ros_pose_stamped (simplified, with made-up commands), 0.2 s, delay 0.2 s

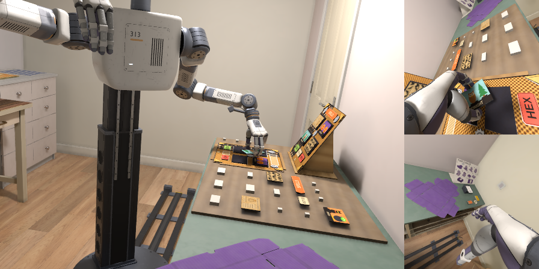R 478 -261 479, 0 0 -100, 100 0 0, 96, tips 15 -12 123, 21 106 124, 4 106 125, -13 107 122, -28 104 102. L 172 507 66, 0 0 -100, -99 15 0, 57, tips 15 -11 124, 24 -83 125, 6 -83 125, -10 -41 64, -21 -39 58. Base. Camera 1285 -484 517, -81 52 -26, 52 85 10
right_pose: {position: {x: 0.4779, y: -0.2607, z: 0.4787}, orientation: {x: -0.708, y: -0.707, z: 0.000, w: 0.001}}
right_gripper: {position: 0.0960}
right_thumb: {thumb_x: 0.0150, thumb_y: -0.0121, thumb_z: 0.1231}
right_index: {index_x: 0.0211, index_y: 0.1057, index_z: 0.1242}
right_middle: {middle_x: 0.0040, middle_y: 0.1063, middle_z: 0.1253}
right_ring: {ring_x: -0.0125, ring_y: 0.1067, ring_z: 0.1216}
right_little: {little_x: -0.0281, little_y: 0.1044, little_z: 0.1022}
left_pose: {position: {x: 0.1719, y: 0.5070, z: 0.0658}, orientation: {x: 0.652, y: -0.759, z: 0.002, w: 0.001}}
left_gripper: {position: 0.0569}
left_thumb: {thumb_x: 0.0149, thumb_y: -0.0111, thumb_z: 0.1242}
left_index: {index_x: 0.0236, index_y: -0.0831, index_z: 0.1254}
left_middle: {middle_x: 0.0060, middle_y: -0.0830, middle_z: 0.1254}
left_ring: {ring_x: -0.0098, ring_y: -0.0409, ring_z: 0.0638}
left_little: {little_x: -0.0210, little_y: -0.0390, little_z: 0.0575}
base: {forward: 0.0000, left: 0.0000, turn_left: 0.000}

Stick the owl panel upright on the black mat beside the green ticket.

right_pose: {position: {x: 0.4781, y: -0.2606, z: 0.4785}, orientation: {x: -0.708, y: -0.707, z: -0.001, w: 0.001}}
right_thumb: {thumb_x: 0.0149, thumb_y: -0.0120, thumb_z: 0.1231}
left_pose: {position: {x: 0.0889, y: 0.5383, z: 0.0654}, orientation: {x: 0.839, y: -0.544, z: 0.002, w: 0.000}}
left_gripper: {position: 0.0548}
left_thumb: {thumb_x: 0.0149, thumb_y: -0.0127, thumb_z: 0.1242}
left_index: {index_x: 0.0236, index_y: -0.0827, index_z: 0.1254}
left_middle: {middle_x: 0.0061, middle_y: -0.0829, middle_z: 0.1253}
left_ring: {ring_x: -0.0099, ring_y: -0.0410, ring_z: 0.0638}
left_little: {little_x: -0.0207, little_y: -0.0390, little_z: 0.0573}
base: {forward: -0.0001, left: 0.0000, turn_left: 0.000}
